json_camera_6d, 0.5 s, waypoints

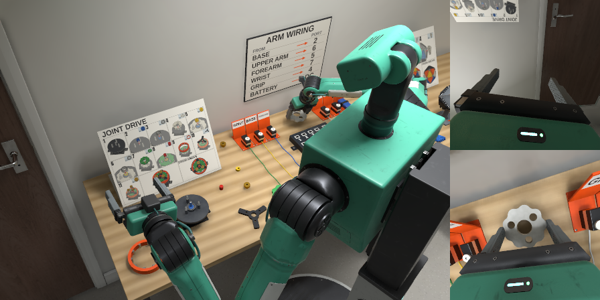R 334 -166 1838, -14 46 88, 93 -26 28, 90. L -219 95 959, -54 -53 66, -83 22 -51, 110. Base. Camera 1996, 1 -72 -69
{"right": {"position": [0.334, -0.166, 1.838], "rotation": [-0.354, -0.850, 0.389, 0.925, -0.258, 0.278], "gripper": 0.090}, "left": {"position": [-0.219, 0.095, 0.959], "rotation": [-0.127, 0.820, 0.557, -0.834, 0.216, -0.508], "gripper": 0.110}, "base": [0.000, 0.000, 0.000]}

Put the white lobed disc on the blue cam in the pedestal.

{"right": {"position": [0.230, -0.109, 1.716], "rotation": [-0.528, -0.787, 0.319, 0.826, -0.389, 0.409], "gripper": 0.080}, "left": {"position": [-0.219, 0.096, 0.959], "rotation": [-0.127, 0.820, 0.558, -0.834, 0.216, -0.508], "gripper": 0.110}, "base": [0.000, 0.000, 0.000]}
